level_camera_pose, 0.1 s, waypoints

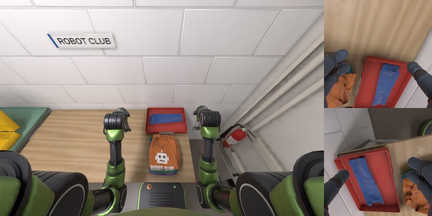R 229 623 379, 0 98 21, -15 21 -97, 89, tips 0 -54 146, 12 52 147, -12 53 147. L -228 623 365, -1 98 21, -20 -21 96, 89, tips 0 54 146, 12 -53 147, -12 -52 147. Base. Head 0 52. Camera 856, 0 79 61, 100 0 0
R557656345500598521485521403089t500500500i500500500m500500500 L443656341499598521480479596089t500500500i500500500m500500500 B500500500 E500500

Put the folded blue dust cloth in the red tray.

done
